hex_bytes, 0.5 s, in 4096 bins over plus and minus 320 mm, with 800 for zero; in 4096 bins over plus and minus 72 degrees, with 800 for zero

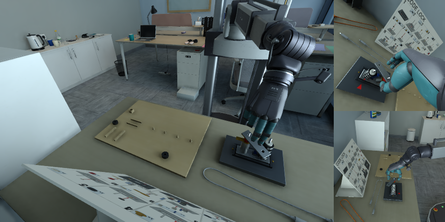R 248 316 313, -3 100 6, -58 3 -81, 53, tips 15 13 122, 24 82 123, 6 79 123, -9 31 78, -18 32 70. Base. Camera 443, -3 59 81, 100 6 0

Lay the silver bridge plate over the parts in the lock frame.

7FE8168068377D38909688018098028007EC8008007ED800800800800800800800800800800
